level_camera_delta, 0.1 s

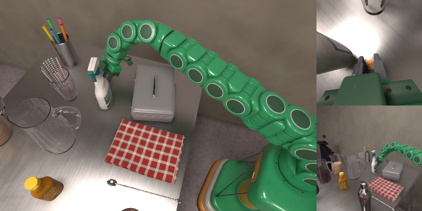R -230 730 569, -43 83 -35, -63 0 78, 23. Camera 1647, 3 85 53, 100 -4 0

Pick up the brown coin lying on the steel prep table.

R500500499499500499496
